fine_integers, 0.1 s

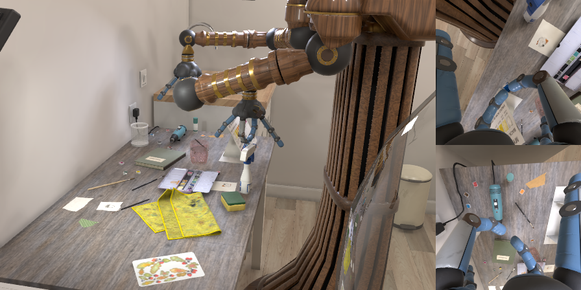R 560 -661 214, 0 0 -100, -55 84 0, 21, tips 0 -20 163, 144 0 160, 0 20 163, -146 0 157. L 276 -256 138, -1 3 -100, 42 91 2, 9, tips 0 14 163, 141 0 162, 0 -14 164, -138 0 164. Base. Camera 342 1567 749, 3 -95 -33, -100 -4 3
56049,-66068,21411,8958,-30084,-35,2053,0,-2017,16257,14351,1,15983,-10,1996,16284,-14590,2,15746,27561,-25593,13838,-6701,-30522,-420,908,0,1426,16335,14083,-2,16219,15,-1442,16351,-13759,4,16423,0,0,0

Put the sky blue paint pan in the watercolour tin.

56078,-66043,21409,8957,-30081,-39,2048,0,-1994,16189,14742,1,15591,-10,1977,16236,-14642,2,15747,33585,-26285,14158,-6182,-30725,-675,0,0,1207,16236,14106,-2,16240,21,-1149,16151,-13728,4,16446,-2,12,4
